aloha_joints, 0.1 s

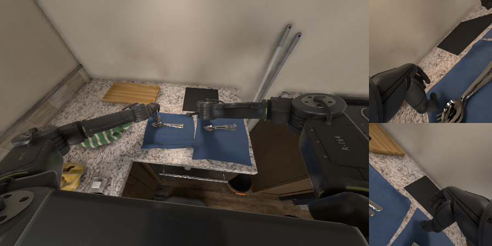R joints 82 23 -110 95 29 -60 94, 577 -29 1014, 15 2 -99, 98 9 15, 37, tips 12 15 104, 17 64 105, 3 64 105, -10 65 102, -23 66 92. L joints 50 51 -75 102 21 -51 65, 567 210 984, 17 -1 -99, -98 8 -17, 14, tips 14 -21 91, 14 -58 92, 6 -37 62, -9 -34 56, -18 -33 50. Torso joints 882. Base. Head 6 54. Camera 127 8 1541, 58 6 -81, 10 -100 0
[0.881, 0.899, -1.311, 1.785, 0.358, -0.886, 1.130, 0.17, 0.014, -0.021, 0.091, 0.014, -0.058, 0.092, 0.006, -0.037, 0.062, -0.009, -0.034, 0.056, -0.018, -0.033, 0.050, 1.435, 0.403, -1.928, 1.663, 0.515, -1.054, 1.633, 0.46, 0.012, 0.015, 0.104, 0.017, 0.064, 0.105, 0.003, 0.064, 0.105, -0.010, 0.065, 0.102, -0.023, 0.066, 0.092, 0.882, 0.000, 0.000, 0.000, 0.100, 0.948]

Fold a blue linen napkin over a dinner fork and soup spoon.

[0.976, 0.911, -1.351, 1.657, 0.576, -0.801, 0.957, 0.18, 0.014, -0.020, 0.091, 0.014, -0.059, 0.092, 0.006, -0.037, 0.061, -0.009, -0.034, 0.056, -0.018, -0.033, 0.050, 1.435, 0.404, -1.928, 1.664, 0.513, -1.054, 1.634, 0.46, 0.012, 0.015, 0.105, 0.017, 0.065, 0.105, 0.003, 0.064, 0.105, -0.010, 0.065, 0.102, -0.023, 0.067, 0.092, 0.882, 0.000, 0.000, 0.000, 0.100, 0.948]
